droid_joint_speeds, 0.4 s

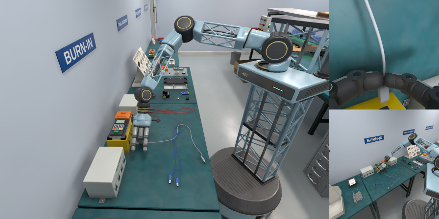R joints 53 80 49 91 -47 27 -58, 792 -125 31, 26 41 -88, 38 79 48, 0, tips 0 -13 157, 30 95 176, 0 8 160, -30 95 176. Torso joints 660. Base. Camera 990 620 756, -35 -76 -55, -90 43 -2

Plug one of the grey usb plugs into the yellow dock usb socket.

[0.00, -0.01, 0.00, 0.01, -0.01, -0.02, 0.03, 1.00, 0.000, 0.000, 0.000, 0.000, 0.027, -0.014, 0.000, 0.002, 0.001, 0.000, 0.027, -0.014, -0.002, 0.000, 0.000, 0.000]
